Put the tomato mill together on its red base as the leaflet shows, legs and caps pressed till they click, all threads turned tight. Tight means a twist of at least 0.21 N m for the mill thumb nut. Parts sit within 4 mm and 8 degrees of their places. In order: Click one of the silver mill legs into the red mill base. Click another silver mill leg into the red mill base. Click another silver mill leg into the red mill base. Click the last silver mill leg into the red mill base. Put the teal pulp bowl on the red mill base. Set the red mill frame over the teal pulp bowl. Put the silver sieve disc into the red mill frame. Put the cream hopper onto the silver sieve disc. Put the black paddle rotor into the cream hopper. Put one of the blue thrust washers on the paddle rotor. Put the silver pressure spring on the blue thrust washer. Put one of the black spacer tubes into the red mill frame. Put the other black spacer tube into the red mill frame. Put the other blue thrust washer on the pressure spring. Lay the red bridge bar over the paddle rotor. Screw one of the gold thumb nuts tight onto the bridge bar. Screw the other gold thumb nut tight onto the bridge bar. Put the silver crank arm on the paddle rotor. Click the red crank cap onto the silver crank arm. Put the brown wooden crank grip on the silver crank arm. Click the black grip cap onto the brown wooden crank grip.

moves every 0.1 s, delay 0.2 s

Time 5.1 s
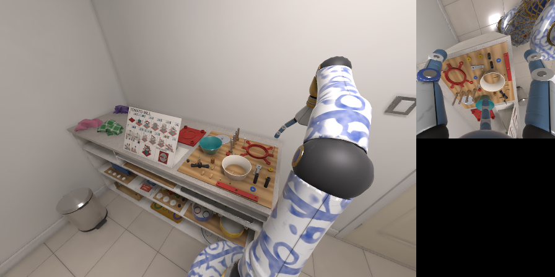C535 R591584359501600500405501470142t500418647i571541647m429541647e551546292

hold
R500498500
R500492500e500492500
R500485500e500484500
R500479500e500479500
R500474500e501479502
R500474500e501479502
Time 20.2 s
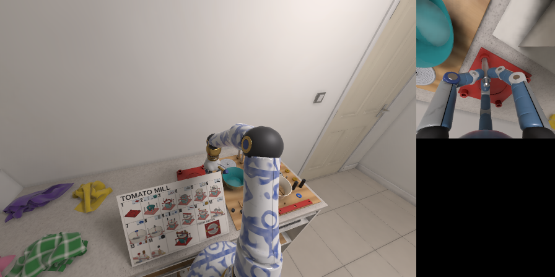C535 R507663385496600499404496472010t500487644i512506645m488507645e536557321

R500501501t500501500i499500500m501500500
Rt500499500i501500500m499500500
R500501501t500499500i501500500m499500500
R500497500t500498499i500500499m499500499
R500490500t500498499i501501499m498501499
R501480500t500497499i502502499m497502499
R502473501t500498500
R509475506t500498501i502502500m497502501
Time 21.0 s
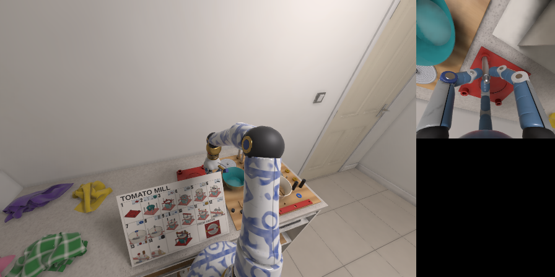C535 R508659385496600499404496472017t500484644i515508645m486508644e536556318

R518480513t500497502i502502501m497502502
R531487521500499500500t500496502i502502501
R541491527500499499500i502502501m498502501
R547494532501500499500t500497501i502501501
R550497534501500499500
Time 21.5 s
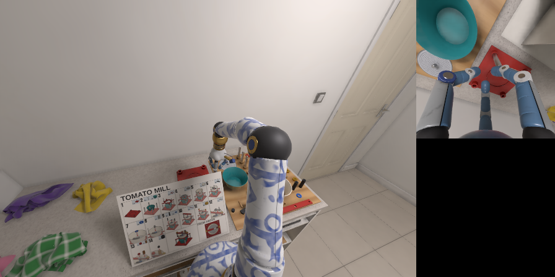C535 R520649393496600499404496471025t500480646i518510646m482510646e540556319

R551500534501500498500
R551503534502500498500
R550505534
R551507534502500499500
R550510533
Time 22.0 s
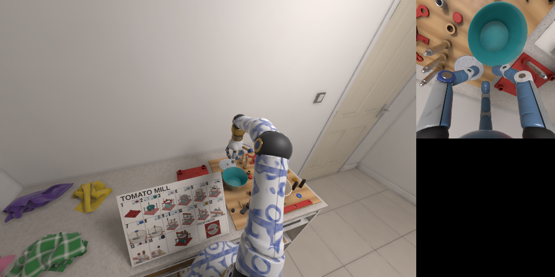C535 R547649410498600500404498471028t500478646i519511646m481511646e549569330

R546510531502500498500
R536509524
R526507517
R514504510
hold
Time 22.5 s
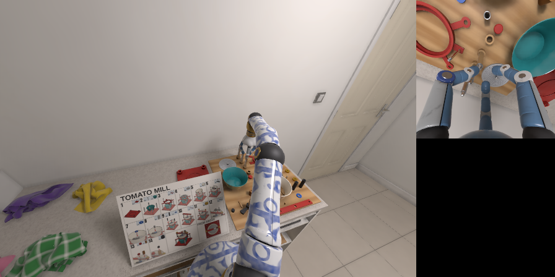C535 R568654424500600501405500470028t500478646i519511646m481511646e555589342

hold
hold
R499507499500501500500
R498514497499501500500
R498518498
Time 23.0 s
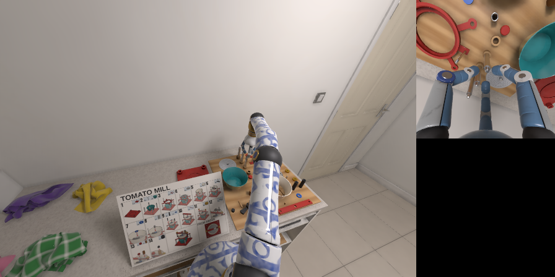C535 R569655425500600502404501471028t500478646i519511646m481511646e555590343

R499518499
R500515500
R501509500
R500505500
hold
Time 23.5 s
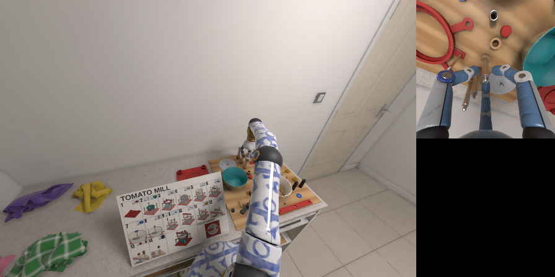C535 R568663424500600501404501471028t500478646i519511646m481511646e556591343

hold
hold
Rt500505500i496498500m504497500
Rt500509500m508495500
Rt500504500i496498500m504498500
Rt500504500i496498500m504498500
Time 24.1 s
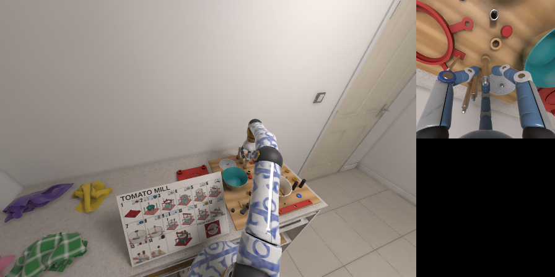C535 R568664424501600501404501471021t500482646i517509647m484509647e556591343

Rt500503500i496498500m503498500
Rt500505498i494497497m506496497
Rt500515492i481489488m520488487
Rt500522487i473484480m528484479
R500496500t500519489i476486483m524486482
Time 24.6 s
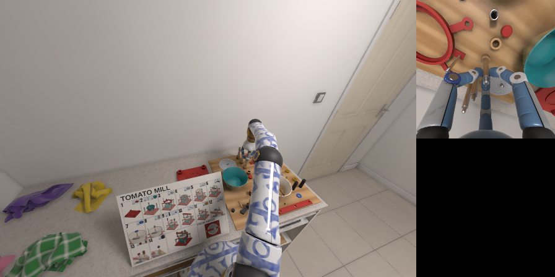C535 R568664424501600501404501471011t500487646i512507646m488507646e556591343

R500490500t500517490i477488485m523487484
R498483499i478488485m522488485
R494478498t500516491i479488486m521488486
R482477495t500515491i480489486m521489486
R466479491t500517490i477487485m523487484
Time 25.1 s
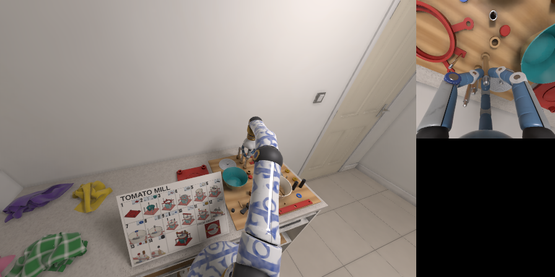C535 R567658424500600501404501471010t500488645i512507645m489506646e555589342

R452484487
R443487484
R439489482
R438491480
R439493477
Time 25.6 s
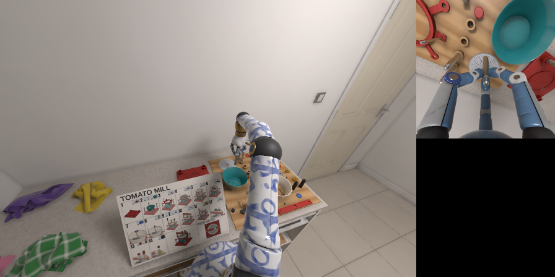C535 R542649417501600502404501471009t500488645i512507646m489506646e545573335

R440494475499499500500
R441495473
R442498471
R444500468e483486486
R446501465i478488484m522488484
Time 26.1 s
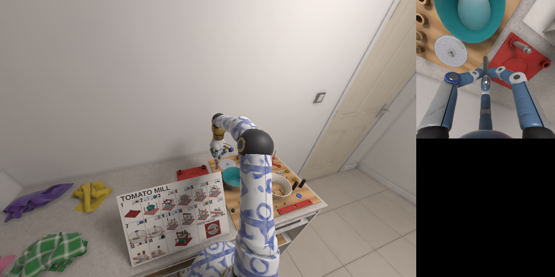C535 R511647404501600502404501471009t500488645i512507646m489506646e533562327

R447503463
R448505461
R450506460
R453506460i477487484m524488483
R460505465499500500500
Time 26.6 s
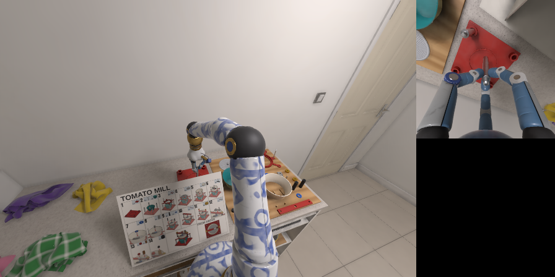C535 R482649384500600502404501471009t500488645i512507645m489506646e523556319

R470505473
R481503484
R492501493
hold
hold
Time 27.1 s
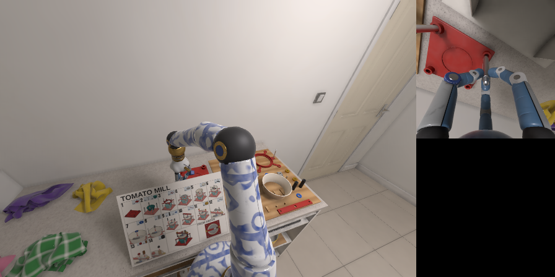C535 R468652372501600501404501471009t500488645i512507645m489506646e518555316

R500507501500500502500
R500514502
R501515502
R500512501500499501500
R500510500
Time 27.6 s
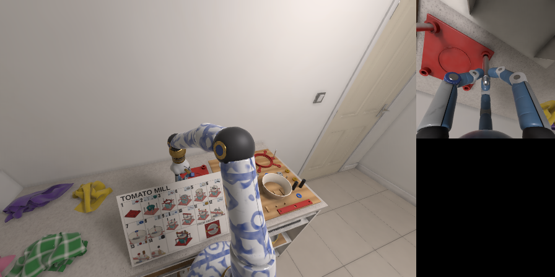C535 R468656373499600501404499471009t500488645i512507645m489506646e518556317

R500507501
R500504500
hold
hold
hold
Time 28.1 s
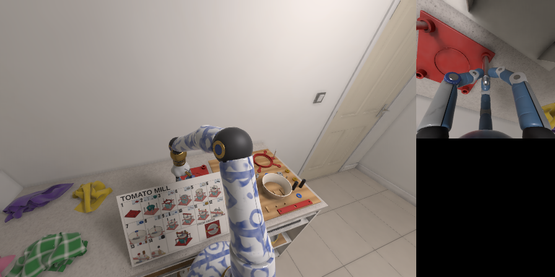C535 R468660373498600501405498470009t500488645i512507645m489506646e518557319

R501504501501501499500t500525483i469482474m532483473
R501509501t500527481i467481471m534482470
R500509501t500527481i466481470m534481469
R500507500
R501505500
R501506500m534482469
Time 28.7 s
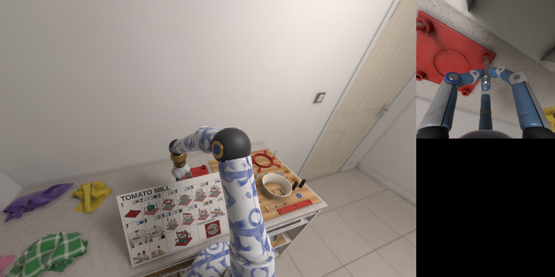C535 R468663373499600502404499471009t500489645i512506645m489506645e517558320

R500507501
R500506500
R501502500
R501498501
hold
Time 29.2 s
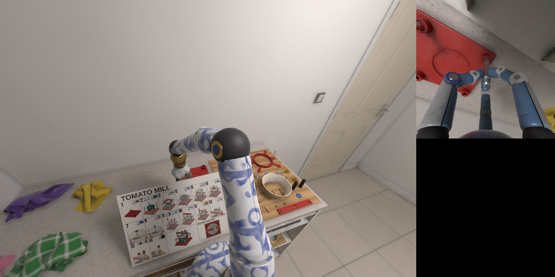C535 R468663374499600502404499471008t500489644i512507645m490506645e517558320

R501498500
R501498500501500500500
hold
hold
Rt500520488i472485479m528486479
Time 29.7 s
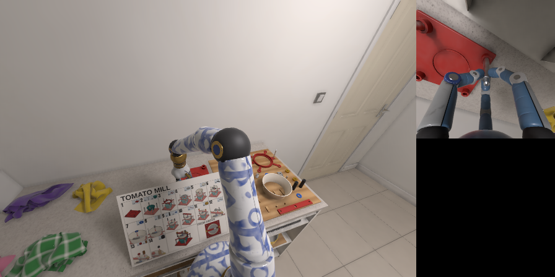C535 R468663373499600502404500471008t500489644i512507645m490506645e517558320

R501497501t500507496i489494494m511495494
Rt500499500i500500501m499500500
R501497501t500499500i501500500m499500500
R501493500t500499499i501500499m499500499
R501488500t500498500i501500499m499501499
R500479500t500494500i503502499m495503499
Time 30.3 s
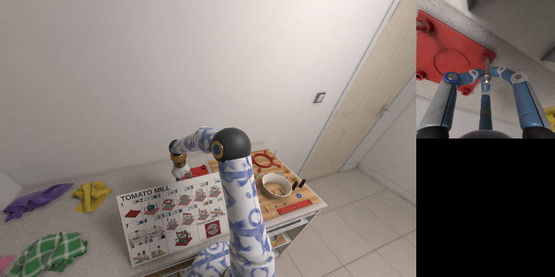C535 R468661373499600503404500471014t500487645i515508646m487507646e517557319

R502473501t500493501i504503500m494504500
R510475506t500494501m495503501
R520480513t500496502
R533486522501500499500
R542489529502500499500i500500501m499500501
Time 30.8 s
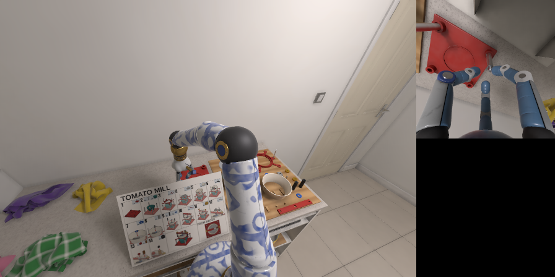C535 R473650376499600503404500471027t500479646i519511646m481511646e520554315

R549492532502500499500
R551494534502500499500
R552496534503500499500
R552497534503500499500
R552498534504501499500
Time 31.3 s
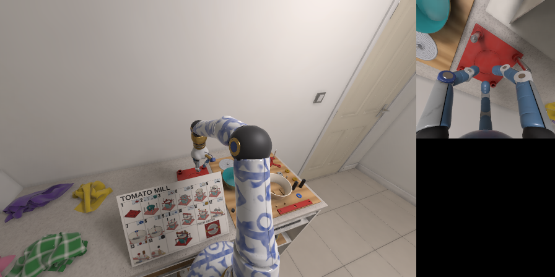C535 R498645393500600506404502471028t500478647i519511647m480511647e529555318

R552500534504501499500
R552501534504500499500
R552503534504500499500
R552505535504500499500
R552507534504500499500
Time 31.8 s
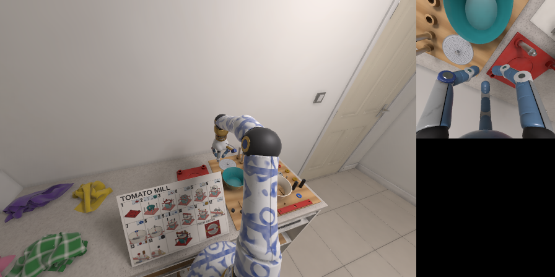C535 R526646411502599512404505471028t500478647i519511647m480511647e539562326

R552508534504501499500
R551509534503501499500
R550509533503500499500
R547510531503500499500
R538508525
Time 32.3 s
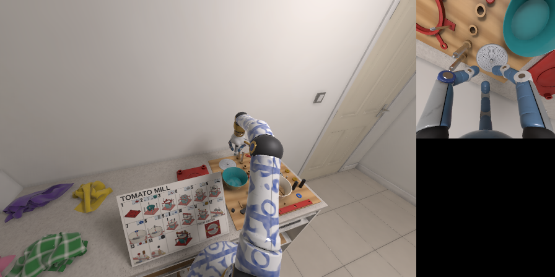C535 R553650428503599516404507471028t500478647i519511647m480511647e549577337

R527506519502500499500
R513503510
R504501504
hold
hold
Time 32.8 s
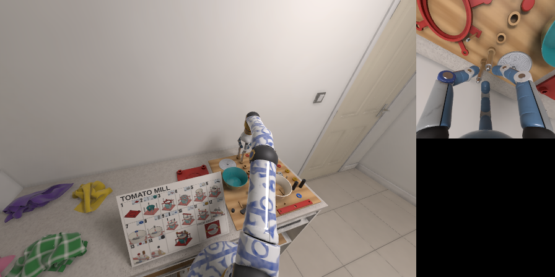C535 R565652437504598518405509471028t500478647i519511647m480511647e552591344

hold
hold
R498508499
R497517499500501501500
R498522500
R499522500
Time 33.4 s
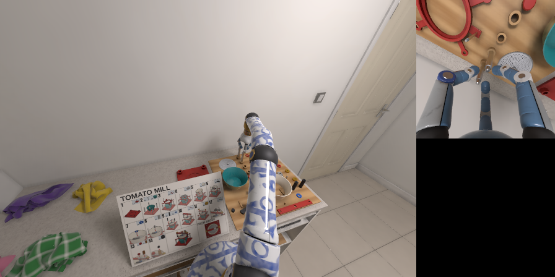C535 R565656436504598518404509472028t500478647i519511647m480511647e552590344

R500518500
R500512500
R500506500
hold
hold
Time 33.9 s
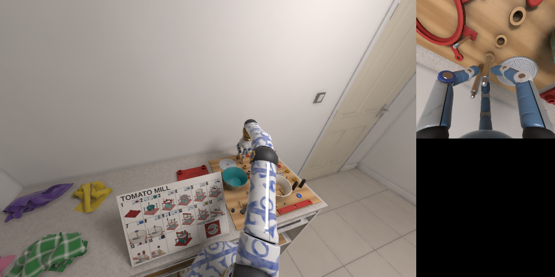C535 R564664436503598518404508472028t500478647i519511647m480511647e553592345

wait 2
Rt500506500i495497500m505497500
hold
Rt500506500i495497500m505497500
Rt500505500i495497500m505497500
Rt500505498i494497497m506497497
Rt500512494i484491491m516491491
